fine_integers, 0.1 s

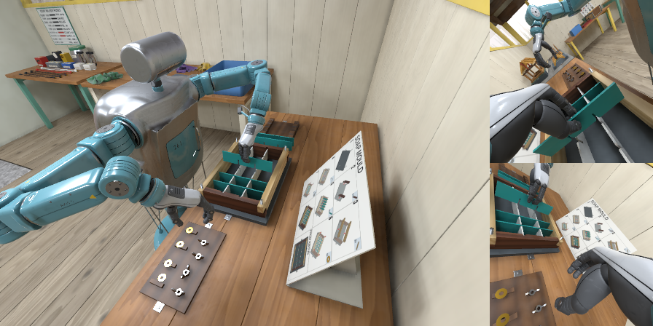R 424 -345 172, 0 0 -100, 82 57 0, 52, tips 15 13 124, 21 80 125, 4 80 125. L 438 2 124, -5 -8 -100, -2 100 -8, 0, tips 15 -39 124, 21 -52 125, 4 -53 125. Base. Camera 726 -630 660, -33 71 -63, 93 37 -7
42411,-34511,17182,14523,27850,-3,5184,1451,1330,12401,2117,7996,12522,393,8031,12525,43845,196,12415,271,-30898,1227,0,1515,-3856,12380,2120,-5220,12547,352,-5338,12483,0,0,0

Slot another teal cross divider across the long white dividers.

42398,-34540,17209,14522,27851,-2,5193,1466,1327,12398,2112,7975,12514,391,8025,12528,43933,160,11759,362,-30824,1274,0,1641,-5178,11906,2019,-4242,12156,436,-4970,12302,3,-10,1
